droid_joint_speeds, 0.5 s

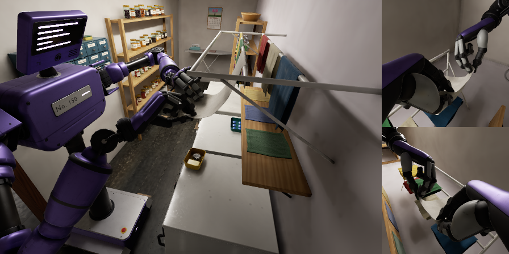R joints 54 36 -35 126 33 -36 3, 782 -73 551, 84 42 -34, 2 60 80, 0, tips 27 72 216, 41 92 219, 10 91 218, -18 75 98, -39 73 89. L joints 113 59 -109 123 -56 -23 123, 784 118 550, 80 -52 -30, 6 58 -81, 0, tips 27 -74 215, 42 -94 219, 11 -93 218, -18 -75 98, -39 -73 89. Torso joints 505. Camera 922 -715 936, -17 81 -56, 98 22 3

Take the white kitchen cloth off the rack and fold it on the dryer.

[0.23, 0.25, 0.04, 0.10, 0.73, -0.44, 0.30, 1.00, 0.000, 0.000, 0.000, 0.000, 0.000, 0.000, 0.000, 0.000, 0.000, 0.000, 0.000, 0.000, 0.000, 0.000, 0.000, 0.57, -0.09, -0.39, 0.13, 0.84, 0.30, 0.00, 1.00, 0.000, 0.000, 0.000, -0.002, 0.001, 0.000, 0.000, 0.000, 0.000, 0.000, 0.000, 0.000, 0.000, 0.000, 0.000, -0.001]
